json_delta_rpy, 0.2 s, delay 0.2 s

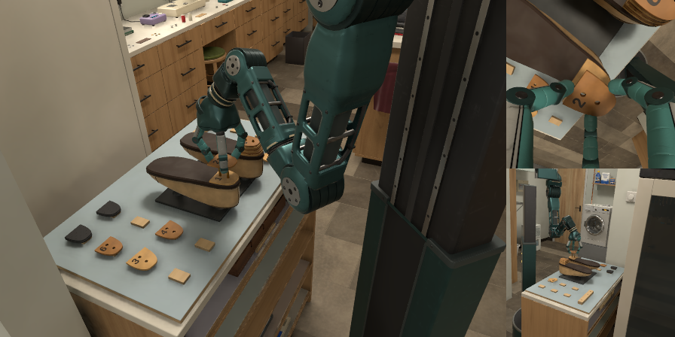R 191 -330 167, 1 0 -100, -75 66 -1, 49, tips 0 -32 152, 29 17 152, -29 17 152. Base. Camera 351 427 664, -24 -79 -57, -94 33 -5

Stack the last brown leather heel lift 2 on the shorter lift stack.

{"arm": {"position": {"x": -0.4, "y": 0.2, "z": -5.2}, "grip": 0.24}}
